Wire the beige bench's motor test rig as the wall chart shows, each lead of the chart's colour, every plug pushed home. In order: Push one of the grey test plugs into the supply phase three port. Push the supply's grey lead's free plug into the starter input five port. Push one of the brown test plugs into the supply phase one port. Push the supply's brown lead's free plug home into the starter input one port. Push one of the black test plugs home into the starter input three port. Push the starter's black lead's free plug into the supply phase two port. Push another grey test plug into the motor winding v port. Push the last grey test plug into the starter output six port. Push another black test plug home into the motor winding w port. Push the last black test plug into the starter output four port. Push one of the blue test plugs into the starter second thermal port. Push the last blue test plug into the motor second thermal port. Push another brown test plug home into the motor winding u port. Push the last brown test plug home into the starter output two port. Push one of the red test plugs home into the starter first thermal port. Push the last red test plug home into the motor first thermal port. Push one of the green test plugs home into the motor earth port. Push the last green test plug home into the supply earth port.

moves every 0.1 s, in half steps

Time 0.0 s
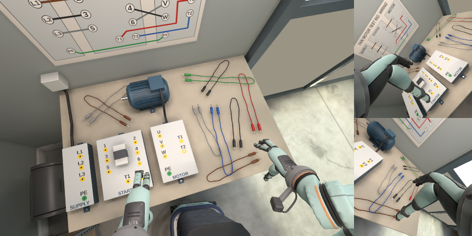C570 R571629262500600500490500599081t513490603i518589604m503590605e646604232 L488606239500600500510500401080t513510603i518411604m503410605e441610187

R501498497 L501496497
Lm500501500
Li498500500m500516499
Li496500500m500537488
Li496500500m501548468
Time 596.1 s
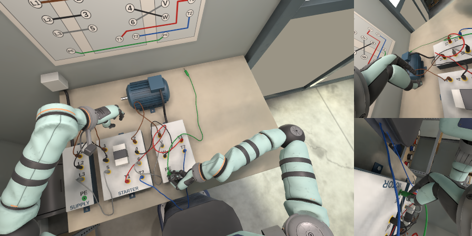C570 R503675253434565538451502413000t510532604i513549606m505538553e609645285 L457639294500600500433500425010t513477604i513445606m506463562e413621216

R500520504
Rt509537476
hold
R499506503
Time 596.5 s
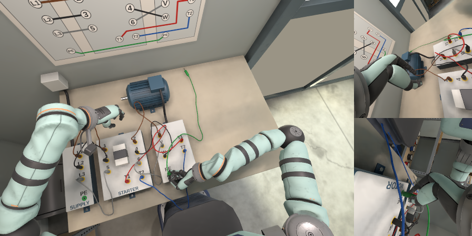C570 R504676253434565538451502413000t505532603i513549606m505538553e609646284 L457639294500600500433500425010t513477604i513445606m506463562e413621216

R499500503
hold
hold
hold
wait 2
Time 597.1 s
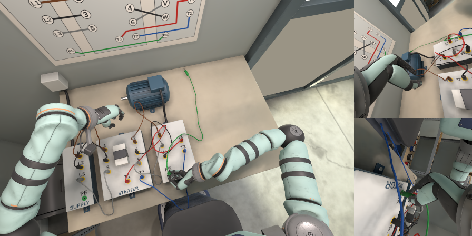C570 R504676253434565538451502413000t506532603i513549606m505538553e609645284 L457639294500600500433500425010t513477604i513445606m506463562e413621216

R499502503t506521491i504478490
R499500503t499500500i500499500
Rt500499500i500501500
Rt500499500i500502500
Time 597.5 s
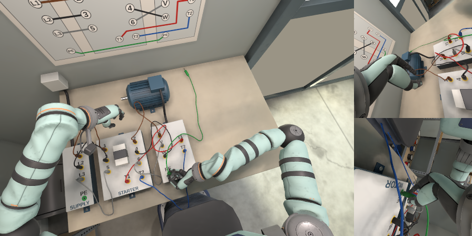C570 R503676253434565538451502413003t505529604i513551606m505538553e609645284 L457639294500600500433500425010t513477604i513445606m506463562e413621216

Rt501499499i500502499
Rt501498500i500502500
Rt503492500i499507499m500499504
Rt505493501i499507500
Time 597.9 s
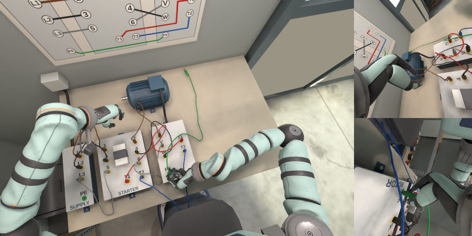C570 R503676253435565538451502413009t507525604i513555605m505537554e609645284 L457639294500600500433500425010t513477604i513445606m506463562e413621216

Rt505495501i499504500m500499507
Ri500500501
Rt502500500i500498500
Rm500501503
R503496497t501500500m500500502
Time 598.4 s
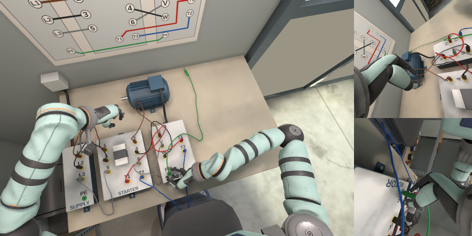C570 R503676253435565538451503413012t512522604i513557606m505536560e609645284 L457639294500600500433500425010t513477604i513445606m506463562e413621215

R514488492t501500500m500500502
R523480486498500496500
R522474485491500484500
R517470489482500471500
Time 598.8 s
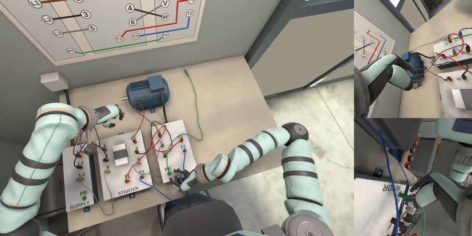C570 R507673251438570537451503413012t512522604i513556606m505536562e610640285 L457639294500600500433500425010t513477604i513445606m506463562e413621215

R510468494476500462500
R503464497474500457500
R496462502472500453500
R492462506472500453500
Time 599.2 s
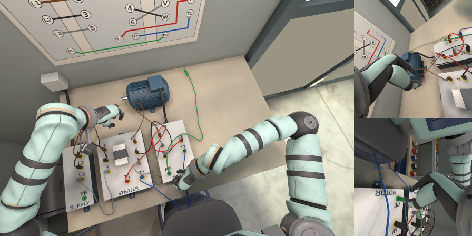C570 R509666251465591521451502413012t512522604i513556606m505536562e601620287 L457639294500600500433500425010t513477604i513445606m506463562e413621215

R487468512473500455500
R486476519474500457500
R484482524478500468500
R482488525485500478500
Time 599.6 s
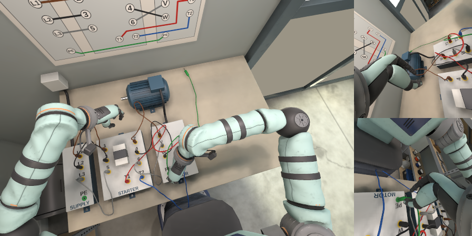C570 R506661255495600503452500412012t512522604i513556606m505536562e588614287 L457640294500600500433500425010t513477604i513445606m506463562e413621216

R491494515
R500498504498500496500
R504498498
hold
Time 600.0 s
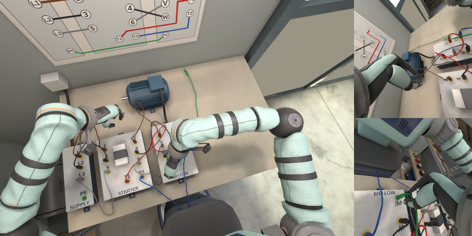C570 R504661257500600499452500412012t512522604i513556606m505536562e585614287 L457639294500600500433500425010t513477604i513445606m506463562e413621215

hold
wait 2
Ri500501500
Rt513504500i500506501m500500505
Rt533520493i501531497m499509527
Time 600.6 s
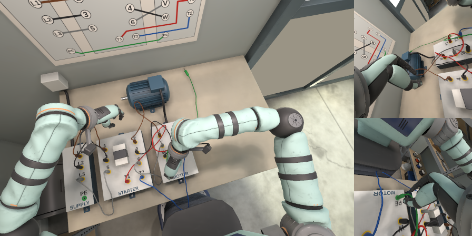C570 R504661257500600500452500412012t519523605i513560606m505536565e585614287 L457639294500600500433500425010t513477604i513445606m506463562e413621215

Rt542537481i503549487m497545543
Rt532549467i508553478m496582526
Rt504551461i507534482m500584499
Rt490536471i507518486m501555481
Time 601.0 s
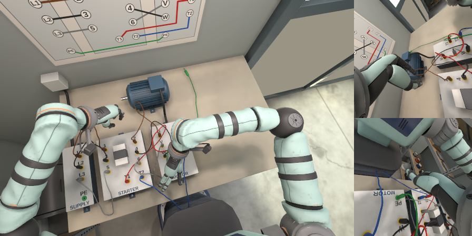C570 R504661257500600500452500412028t556576571i519615587m503617597e585614287 L457640294500600500433500425010t513477604i513445606m506463562e413621215

Rt494517484i504504496m502514492
Rt496505496i501484510m501495503
Rt501492508i498441512m500458517
Rt495482518i495421485m500421497
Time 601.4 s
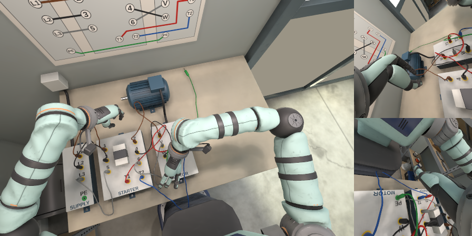C570 R504661257500600500452500412000t549583567i521582600m504601603e585614287 L457639294500600500433500425010t513477604i513445606m506463562e413621215

Rt484473521i496437458m501420464
Rt482478514i497471456m501448451
Rt485485508
Rt492493503i500500493
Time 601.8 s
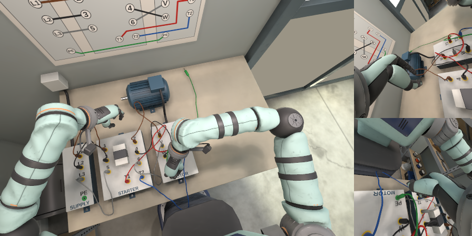C570 R504661257500600500452500412000t532558584i517535555m504533559e585614287 L457640294500600500433500425010t513477604i513445606m506463562e413621215

Rt497496502i500500498m500500494
R504500498t498497502m500501496
R502520499t499498501
R502540499
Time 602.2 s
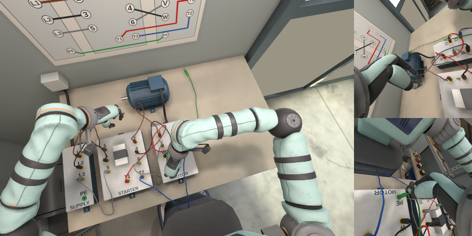C570 R504665257500600500452500412000t529555586i517535554m504534554e585616287 L457639294500600500433500425010t513477604i513445606m506463562e413621215

R503546501t500500499
R504544500503500501500
R504538498
R503532497
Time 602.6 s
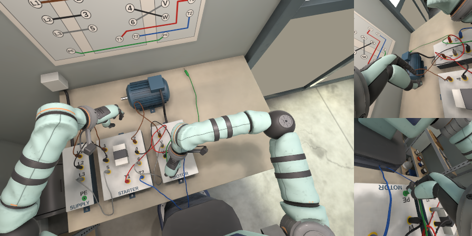C570 R504674257500600500452500412000t530555585i517535554m504533553e585622288 L457640294500600500433500425010t513477604i513445606m506463562e413621215

R503524497
R505518496
R505518496
R507518497
